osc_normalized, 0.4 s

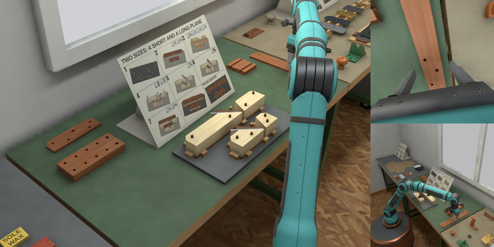R 79 -888 891, 0 0 -100, -50 -87 0, 84. Base. Camera 183 705 1730, 17 -79 -60, -98 -21 -1

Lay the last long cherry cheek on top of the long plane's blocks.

[0.005, 0.004, -0.130, 0.000, 0.000, 0.000, -0.53, 0.000, 0.000, 0.000]
